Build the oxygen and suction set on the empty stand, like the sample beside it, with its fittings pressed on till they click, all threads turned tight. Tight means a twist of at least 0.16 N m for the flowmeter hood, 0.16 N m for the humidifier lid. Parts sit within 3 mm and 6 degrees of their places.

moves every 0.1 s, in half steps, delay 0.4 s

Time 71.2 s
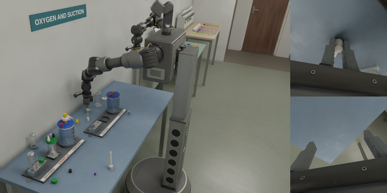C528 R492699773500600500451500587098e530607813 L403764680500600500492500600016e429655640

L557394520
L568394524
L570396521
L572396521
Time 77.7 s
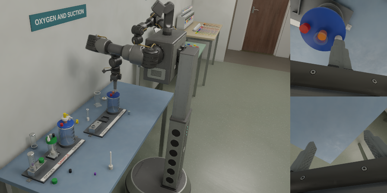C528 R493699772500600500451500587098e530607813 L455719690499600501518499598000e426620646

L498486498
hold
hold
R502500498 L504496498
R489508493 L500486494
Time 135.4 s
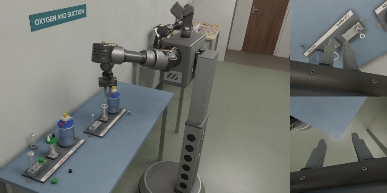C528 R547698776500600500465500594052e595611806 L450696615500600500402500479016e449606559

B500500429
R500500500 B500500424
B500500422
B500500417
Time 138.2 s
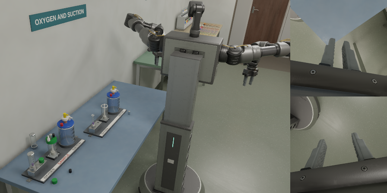C528 R706699690500600500590500543052e740611644 L538696773500600499470501596016e481606769

R500498502 B500500494
L498500500 B496500498
B488500500
B477500500
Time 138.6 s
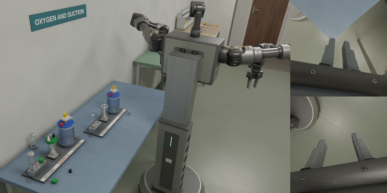C528 R709699679500600500593500536052e739611631 L548696776500600500478500598016e492606777

B467500500
B457500500
R495498492 B448500500
B441500500
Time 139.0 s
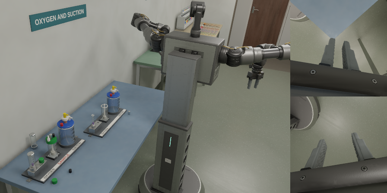C528 R709699677500600499594500535052e738611628 L549697776500600499479501598016e492606776

B435500499
B432500499
B429500499
B428500500
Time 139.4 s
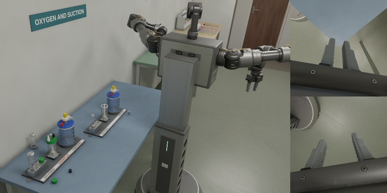C528 R701699662500600499594500535052e730611613 L541696761500600499479501598016e484606762

B429500499
B430500499
B434500499
B440500500
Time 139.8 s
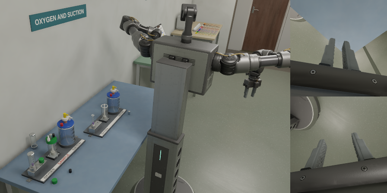C528 R688699638500600500594500534052e717611589 L528696736500600499480501598016e471606737

B447500500
B455500500
B464500500
B474500499
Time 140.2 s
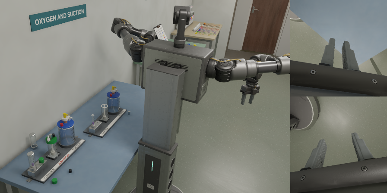C528 R674699612500600500594500534052e703611563 L514696711500600500480500598016e458606712

B484500499
B495500501
B500500507
B501500515
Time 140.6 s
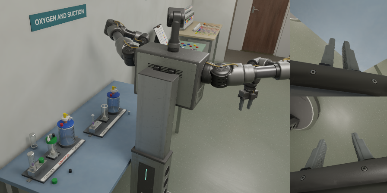C528 R665698595500600500594500534052e694611547 L505696694500600500480500598016e449606696

B500500524
B500500533
R496496498 L494498494502498500500 B500500541
B500500549
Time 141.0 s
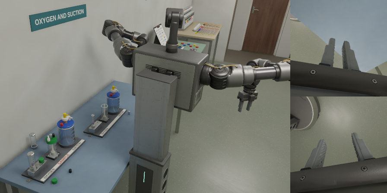C528 R663698592500600500594500535052e693611544 L503696690500600500479500598016e446606692

B500500556
B500500563
R498500502 L498500500 B500500569
B500500574
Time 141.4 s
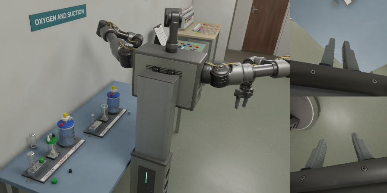C528 R660699603500600500591500542052e693611558 L492696688500600500471500596016e436606684

B500500578
B500500582
B500500585
B500500588
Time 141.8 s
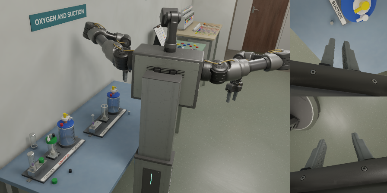C528 R651699625500600500582500558052e691610586 L470696679500600500454500589016e415606665

R500500500 B500500587
B500500587
B500500587
L500500498 B500500585
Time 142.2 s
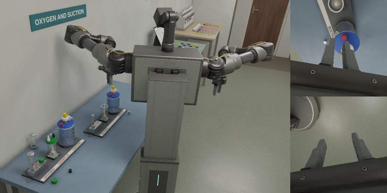C528 R633699651500600500566500575052e681610622 L444696661500600500435500576016e394606635

B500500583
B500500578
B500500573
B500500568
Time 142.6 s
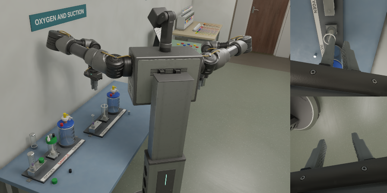C528 R607699673500600500546500589052e662610656 L422696636500600500418500558016e380606598

B500500564
B500500556
R502500500 B500500550
L500500502 B500500540
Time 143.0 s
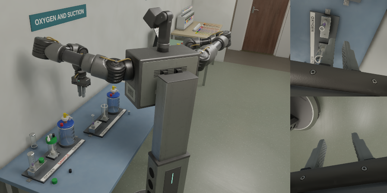C528 R580699686500600500525500597052e637610683 L408696609500600500407500538016e376606563

B500500532
B500500524
R504500500 L502498502 B500500515
R504500500
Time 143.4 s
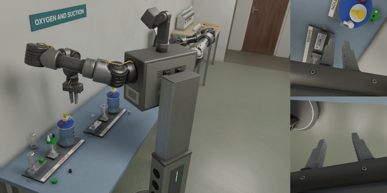C528 R558699692500600500508500600052e615610699 L402696587500600500402500522016e378606537

L502500502
L502500502
hold
hold
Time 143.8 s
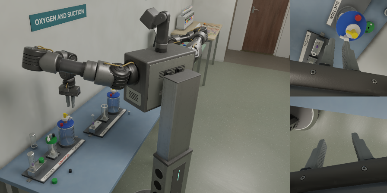C528 R549699694500600500501500600052e605611704 L401696578500600500401500514016e380606525

hold
L499506484500506500500
L498516466500514500503
L494534436500524500500
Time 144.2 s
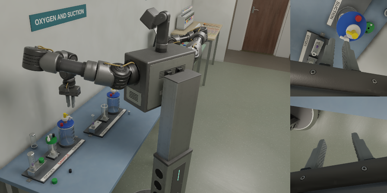C528 R549699694500600500501500600052e605611704 L401696578500600500401500514016e380606526

L490550412500534500507
L489566395500540500500
L488576387500544500507
L488580387500546500500
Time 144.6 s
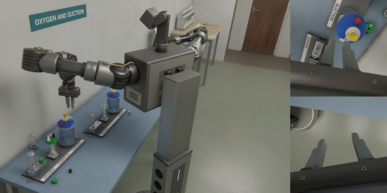C528 R549699694500600500501500600052e605611704 L401698575500600500402500519019e380607523

L488582389500546500507
L490584388500546500500
L490582388500544500504
L488580389500544502500
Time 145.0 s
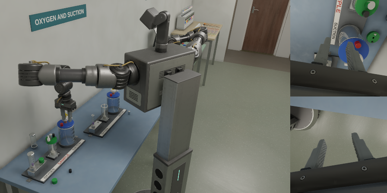C528 R549699694500600500501500600052e605611704 L399710556500600500410500544033e382618503

L488580389500546502500
L488582389500546502500e542504443
L489584391500544500500e528498464
L490582404500538500500e507500489
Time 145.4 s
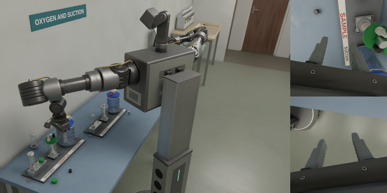C528 R549699694500600500501500600052e605611704 L397727533501600500428501570044e393627480

L491576424500532500500
L495560454500522502500
L497542478
L499520492502504500500
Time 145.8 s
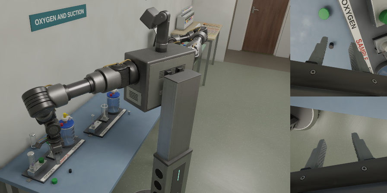C528 R549698694500600500501500600052e605610704 L394744510501600500453500588044e401629469

hold
L500500500500500500500
L500500502
hold
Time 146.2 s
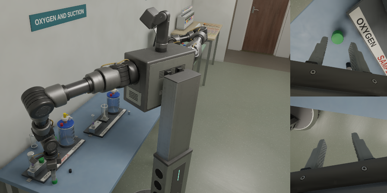C528 R549699694500600500501500600052e605610704 L393757499500600500468500595044e399631472

L500506502
L500522502
L500532500
L500532500
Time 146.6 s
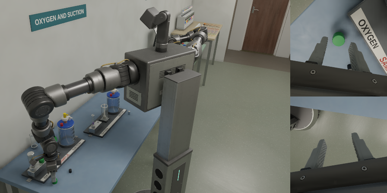C528 R549699694500600500501500600052e605610704 L393758498500600500468500595044e398632473

L500524500e493518515
L500512500
hold
hold
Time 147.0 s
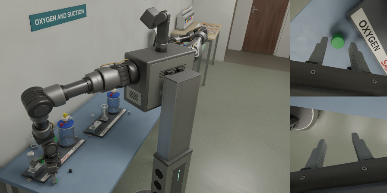C528 R549699694500600500501500600052e605610704 L393762498501600500468500595044e396634476

L502500500500500500460
L500500500500500500460
L500500500500500500460
L500500500500500500471
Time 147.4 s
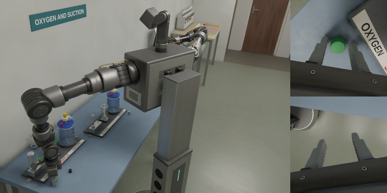C528 R549699694500600500501500600052e605610704 L393765499500600500468500595044e395636478

hold
hold
hold
hold
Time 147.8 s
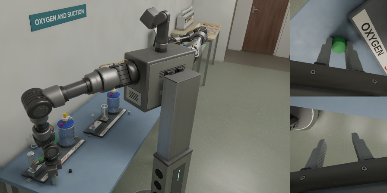C528 R549699694500600500501500600052e605610704 L393765499500600500468500595026e395636478

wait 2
L500484502
L503466508
L508442526
L513426547500498500500
L523424577500496500500
L529430602500496500500
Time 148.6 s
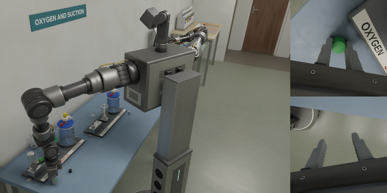C528 R549699694500600500501500600052e605611704 L393764499501600500468500595026e395635477

L534436616500496500500
L534438620500496500500
L534440620500496500500e453518575
L534440618500496498500
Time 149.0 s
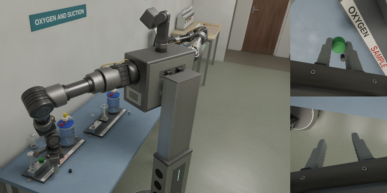C528 R549698694500600500501500600052e605610704 L396751507500600500467500594026e399630471

L538440618500494498500
L536442616e447498632
L536446618498496500500
L536450622498494500500e459476665
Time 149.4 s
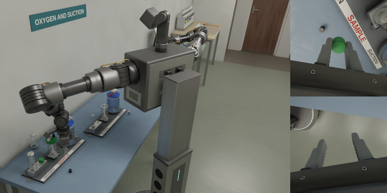C528 R549699694500600500501500600052e605610704 L402738531499600501464499593026e392632482

L536468624e475478668
L539482626500494500500e489476667
L541494628e505484662
L539496630502494500500e518490649
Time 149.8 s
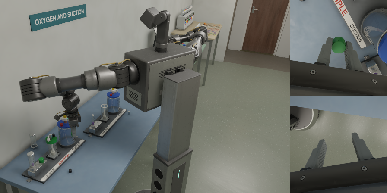C528 R549698694500600500501500600052e605610704 L409726555500600500462500592026e381633507

L539500630e532496642
L541500630502494498500e539484634
L541502630500494500500e549480631
L537506628500494500500e554492619
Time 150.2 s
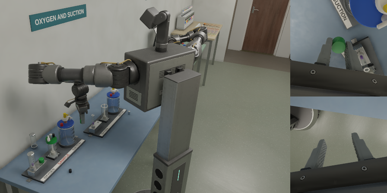C528 R549699694500600500501500600052e605610704 L417721580500600500458500591026e378628541

L533524608
L526546584502498500500
L516560555502498500500
L508568530
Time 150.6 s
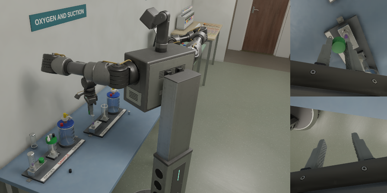C528 R549699694500600500501500600052e605610704 L425722607500600500454500589026e386626569

L503562512
L500552506
L500540504
L502532502
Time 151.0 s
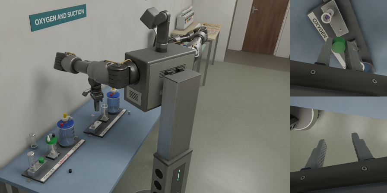C528 R549699694500600500501500600052e605610704 L430729626500600499453501588026e395631585

L500522502
L500518500
hold
hold
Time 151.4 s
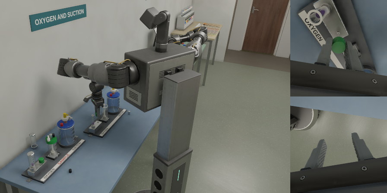C528 R549699694500600500501500600052e605610704 L431740628500600500452500588026e398640587

hold
hold
hold
L500510496
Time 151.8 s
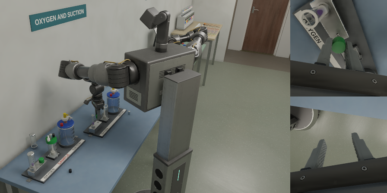C528 R549699694500600500501500600052e605610704 L431744628500600500452500588026e399643588

L500520494
L500532494
L500538498
L500534500
L500526500
L500522500
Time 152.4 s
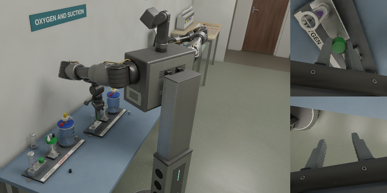C528 R549699694500600500501500600052e605610704 L431746627500600500453500588026e399644587

L500524500
L502526500
L500534500
hold
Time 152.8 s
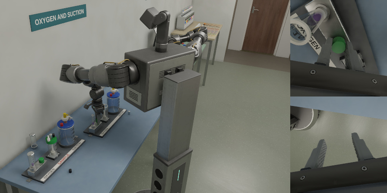C528 R549699694500600500501500600052e605610704 L431753627500600500452500588026e400649587

L500534498
hold
hold
hold
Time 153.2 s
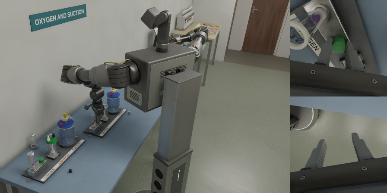C528 R550698693500600500501500600052e605610704 L431754627500600500452499588026e401650587

L500518498
L500508498
L500502500
L500498500
hold
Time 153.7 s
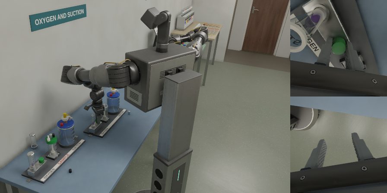C528 R550698693500600500501500600052e605611704 L431754627500600500452500588026e401650587

hold
hold
hold
hold
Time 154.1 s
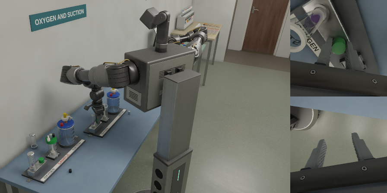C528 R549699694500600500501500600052e605611704 L431754627500600500452500588026e401650587

L500500500500500500511
hold
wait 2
L500498498
L500488498
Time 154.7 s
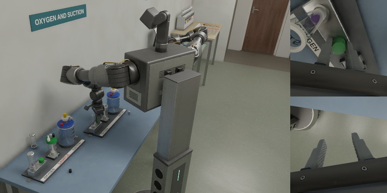C528 R549698694500600500501500600052e605610704 L431754627500600500452500588026e401650587

L500476498
L500462500500498500500
L498450500
L492428499500496500500
